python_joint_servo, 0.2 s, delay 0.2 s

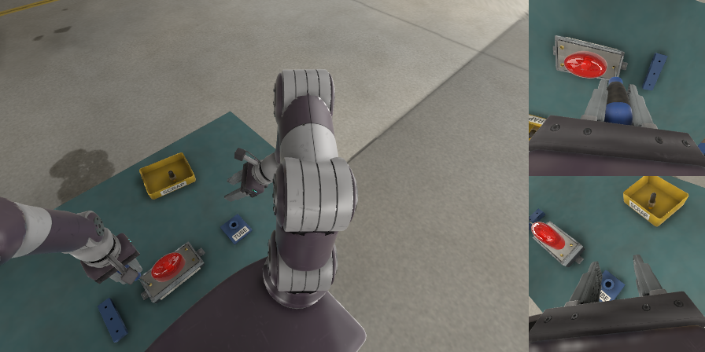R joints 41 12 59 99 83 47 14, 386 -256 178, 51 52 -69, 72 -70 0, 50. L joints -20 12 37 107 -2 27 25, 351 87 193, -4 4 -100, -4 100 4, 30. Torso joints 872. Base. Camera -4 -49 858, 43 -38 -82, -66 -75 0
right.servo_j([0.713, 0.204, 1.025, 1.723, 1.456, 0.820, 0.252])
right.gripper.move(0.050)
left.servo_j([-0.351, 0.209, 0.643, 1.869, -0.044, 0.468, 0.433])
left.gripper.move(0.030)
torso.move(0.872)
base.move(0.000, 0.000, 0.000)

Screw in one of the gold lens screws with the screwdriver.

left.servo_j([-0.324, 0.203, 0.647, 1.876, 0.060, 0.446, 1.248])
left.gripper.move(0.021)
